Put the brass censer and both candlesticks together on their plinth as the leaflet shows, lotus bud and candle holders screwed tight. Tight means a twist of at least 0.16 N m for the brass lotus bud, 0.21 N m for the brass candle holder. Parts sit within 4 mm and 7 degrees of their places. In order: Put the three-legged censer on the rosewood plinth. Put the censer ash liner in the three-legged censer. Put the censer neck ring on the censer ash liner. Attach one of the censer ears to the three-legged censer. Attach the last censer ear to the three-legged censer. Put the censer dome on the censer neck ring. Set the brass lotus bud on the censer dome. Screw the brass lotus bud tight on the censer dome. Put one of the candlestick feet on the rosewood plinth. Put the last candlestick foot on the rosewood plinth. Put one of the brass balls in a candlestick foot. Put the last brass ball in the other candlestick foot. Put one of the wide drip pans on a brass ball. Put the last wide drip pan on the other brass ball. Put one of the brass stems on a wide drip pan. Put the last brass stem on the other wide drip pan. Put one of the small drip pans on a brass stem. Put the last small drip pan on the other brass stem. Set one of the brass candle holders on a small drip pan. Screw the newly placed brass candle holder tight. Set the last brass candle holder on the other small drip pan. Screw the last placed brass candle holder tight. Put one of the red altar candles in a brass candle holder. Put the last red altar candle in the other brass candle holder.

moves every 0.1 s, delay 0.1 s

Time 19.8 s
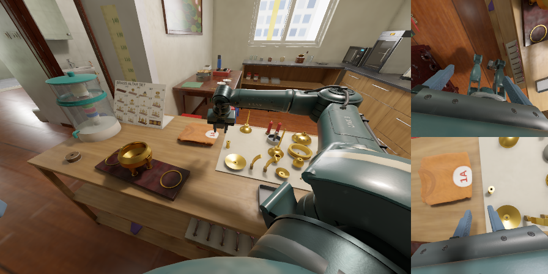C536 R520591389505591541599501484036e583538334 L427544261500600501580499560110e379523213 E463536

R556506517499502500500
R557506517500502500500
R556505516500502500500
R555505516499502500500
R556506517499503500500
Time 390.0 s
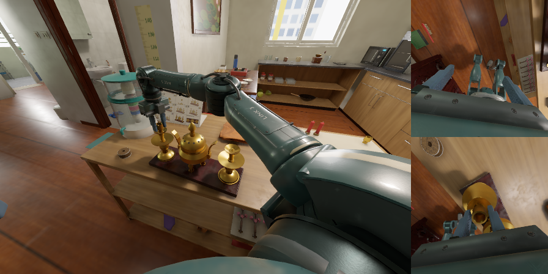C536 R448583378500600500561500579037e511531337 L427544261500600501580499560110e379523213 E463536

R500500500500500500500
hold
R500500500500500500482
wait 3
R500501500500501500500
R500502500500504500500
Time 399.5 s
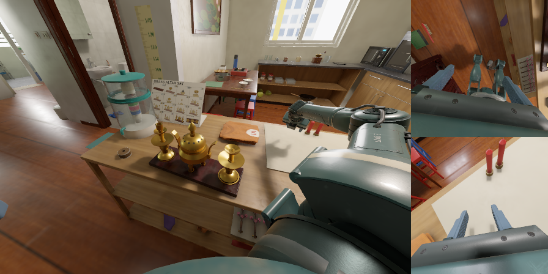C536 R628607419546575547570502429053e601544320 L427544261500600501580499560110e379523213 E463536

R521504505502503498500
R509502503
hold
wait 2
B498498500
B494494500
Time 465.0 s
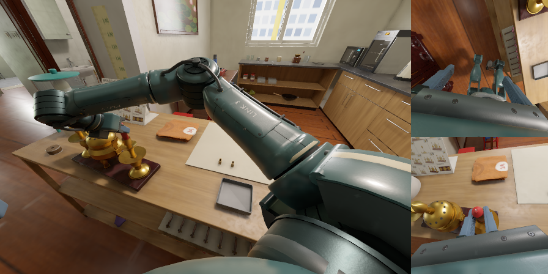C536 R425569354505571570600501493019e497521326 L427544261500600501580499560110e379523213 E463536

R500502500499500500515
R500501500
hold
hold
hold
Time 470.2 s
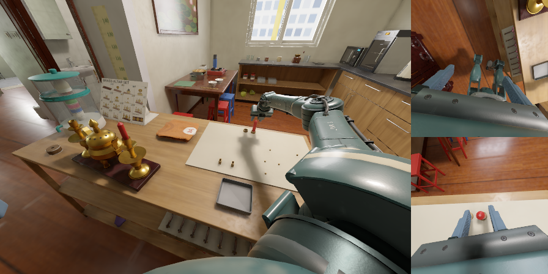C536 R577606441506582557599502487040e580544336 L427544261500600501580499560110e379523213 E463536

R499519500
R500514500
R501510500
R500505500
hold
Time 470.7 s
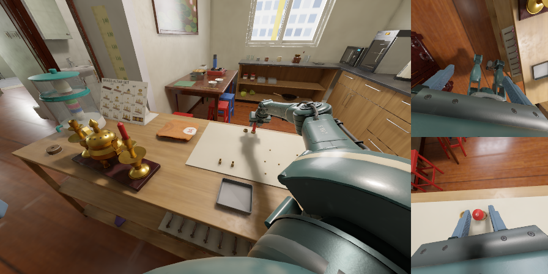C536 R576615441506582556599502487040e576549337 L427544261500600501580499560110e379523213 E463536

hold
R500500500500500500474
hold
hold
hold
hold
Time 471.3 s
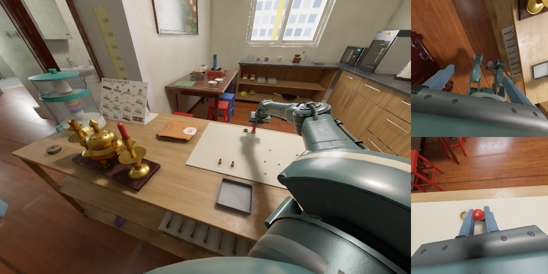C536 R576615441506582557599502487019e576549337 L427544261500600501580499560110e379523213 E463536

hold
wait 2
R500494500
R500487500e503490499
R500482500
R498479499
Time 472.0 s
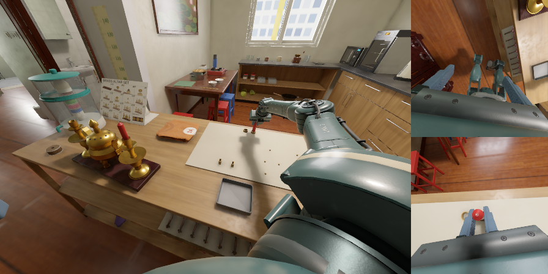C536 R576612441506582557599502487019e577547337 L427545261500600501580499560110e379523213 E463536

R488474495500499500500
R475471490500498500500
R462477486500497500500
R453485483500496500500
R450489481500496500500
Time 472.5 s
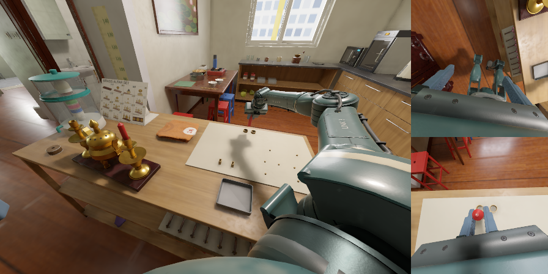C536 R564598436504582557600501491019e584540334 L427545261500600501580499560110e379523213 E463536

R448489480500496500500
R448489480499496500500
R449489481499496500500e490490505
R449489481500496500500
R449489481500496500500
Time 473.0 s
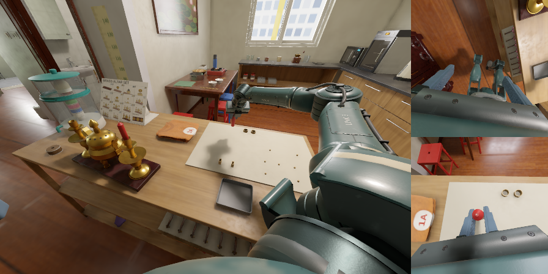C536 R535591424500582558600501498019e583536334 L427544261500600501580499560110e379523213 E463536

R449489481500496501500
R449489481500496500500
R452490482499496500500e477489509
R456491484499496500500
R468493488
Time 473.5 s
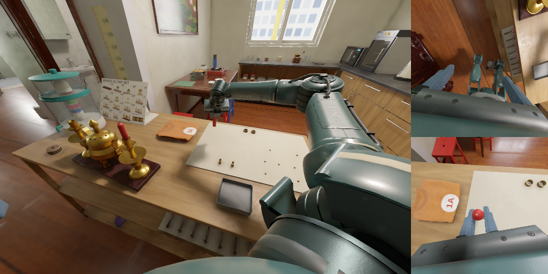C536 R508586414496582557600501506019e573531338 L427544261500600501580499560110e379523213 E463536

R480496492
R491498497500499501500
hold
hold
hold
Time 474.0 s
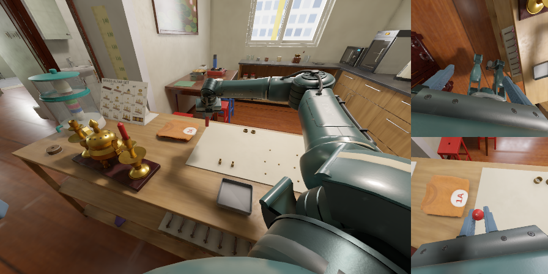C536 R500584411494582557600501508019e567529340 L427544261500600501580499560110e379523213 E463536

B502503500
B505507500
R499500500 B508512500
B511516500
B515521500
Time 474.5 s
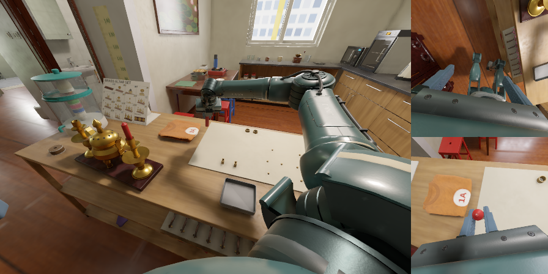C536 R500584411494582557600501508019e568529340 L427544261500600501580499560110e380523213 E463536

B518524500
B520528500
B522531500
B523533500
B524534500
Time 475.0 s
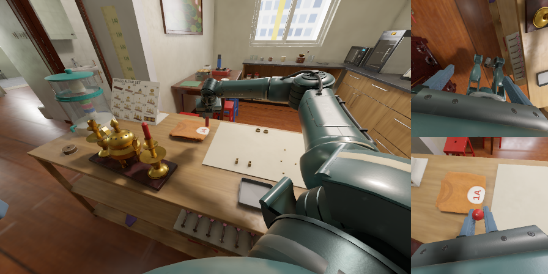C536 R500584411494582557600501508019e570530340 L427544261500600501580499560110e381523213 E463536

B525536500
B526536499
B526536499
B525535500
B524533500
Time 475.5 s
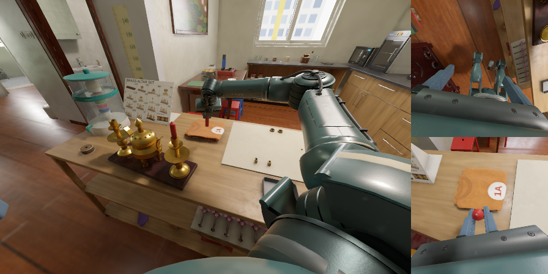C536 R500584411494582557600501508019e570529340 L427544261500600501580499560110e381523213 E463536

B522531500
B520529500
B518525500
B515522500
B512518500
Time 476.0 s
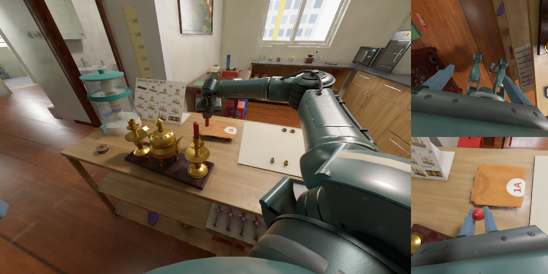C536 R500584411495582557600501508019e569529340 L427545261500600501580499560110e380523213 E463536

B509513500
B506508500
B503503500
hold
hold
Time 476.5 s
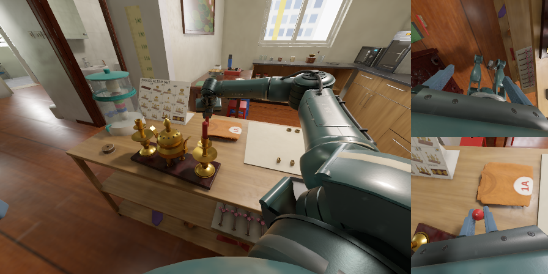C536 R500584411495582557600501508019e567529340 L427545261500600501580499560110e379523213 E463536

hold
hold
R494497498
R485494494500499500500
R472489489500498500500
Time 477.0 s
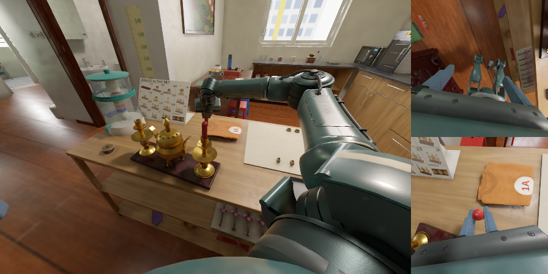C536 R498583410494582557600501508019e567529340 L427544261500600501580499560110e379523213 E463536

R462484486500497500500
R456482483500496500500
R452481481500496500500
R452480481500497500500e464485501
R451480481500497500500
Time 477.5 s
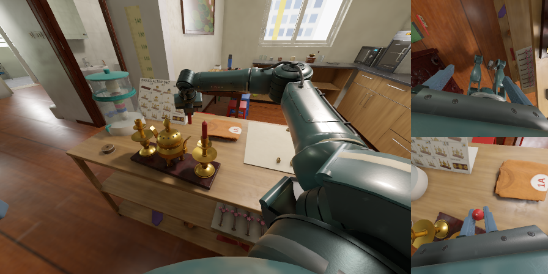C536 R476574400491582557599501514019e553525342 L427544261500600501580499560110e379523213 E463536

R451480482500496500500
R452481482500496500500
R452481481500496500500
R452481481501496500500
R451480481501496501500
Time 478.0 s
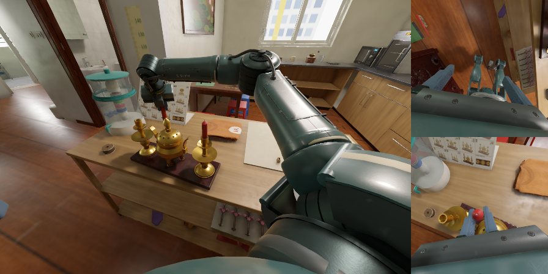C536 R449563390487582556598501521019e531519340 L427544261500600501580499560110e379523213 E463536

R452481482500496500500
R455486483500496500500
R459493484
R474503490501498501500
R489510496
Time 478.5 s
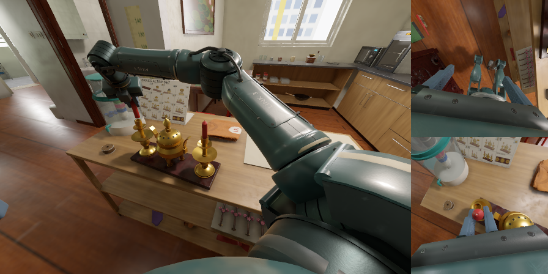C536 R424557379484582555596501528019e507518331 L427544261500600501580499560110e379523213 E463536

R498509500
R500503500500500500500
hold
hold
hold
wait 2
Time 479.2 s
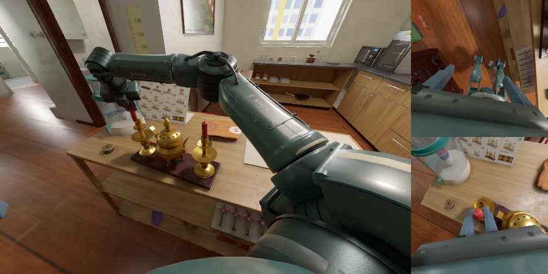C536 R424559379483582555596501528019e506519331 L427544261500600501580499560110e379523213 E463536

R500499501
hold
hold
hold
R499501505
R497503511499500500500
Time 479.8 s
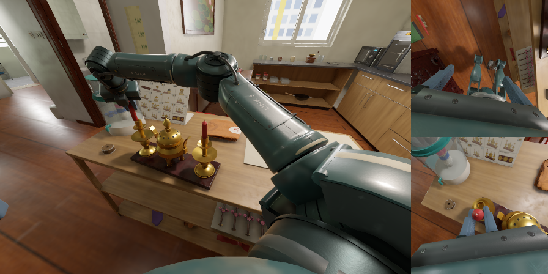C536 R424559380483582555596501528019e506519331 L427544261500600501580499560110e379523213 E463536

R495505517
R494506519
R496507513
R498507506
R500504502
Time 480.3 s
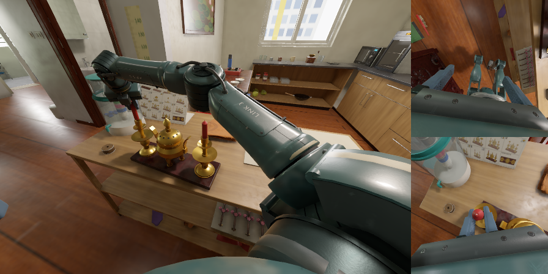C536 R421562387483583554596501528019e500524329 L427544261500600501580499560110e379523213 E463536

hold
R500500500
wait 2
R499502500500500499500
R499504500
R500506500
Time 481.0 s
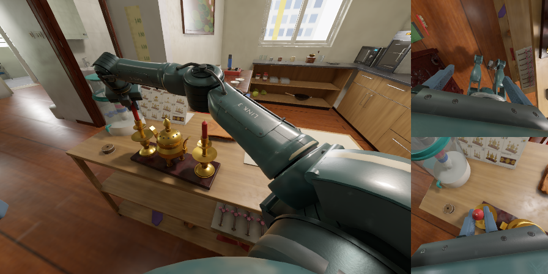C536 R421563388484583554596501528019e499525329 L427544261500600501580499560110e379523213 E463536

R501506500
R500506500
R500507500
R500508500
R500508500
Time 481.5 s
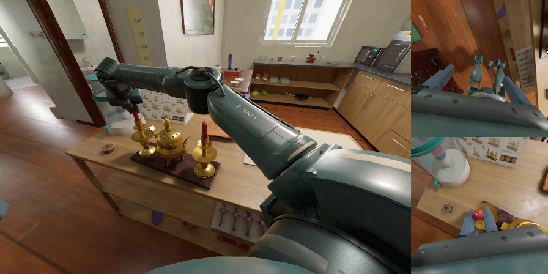C536 R421567388484583554596501528019e500526329 L427544261500600501580499560110e379523213 E463536

R500507500
R500506500
R500504500
hold
hold
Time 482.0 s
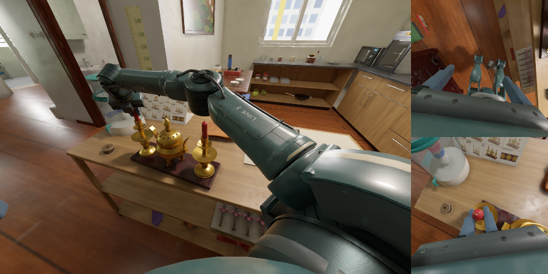C536 R421570388484582554596501528019e500527330 L427544261500600501580499560110e379523213 E463536

R500501500499500500515
R500499500
hold
hold
hold
hold
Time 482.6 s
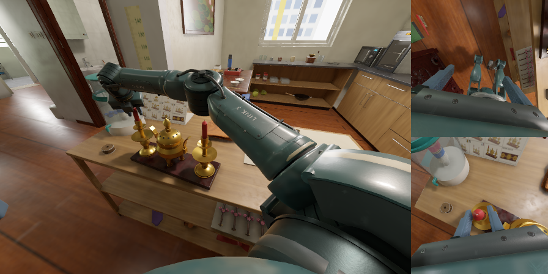C536 R421570388484583554596501528034e500527330 L427544261500600501580499560110e379523213 E463536

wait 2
R500492500
R500484500
R500476500
R501471499
R507466493
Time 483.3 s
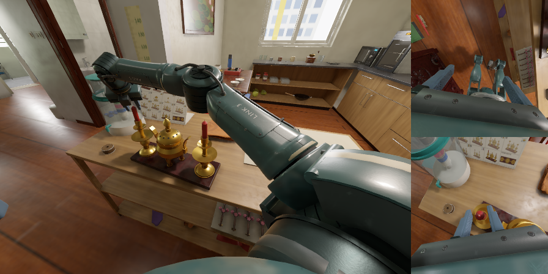C536 R421561388484583554596501528034e499525328 L427544261500600501580499560110e379523213 E463536

R514466486
R522476479e534474510
R529487472
R533493468
R535494466
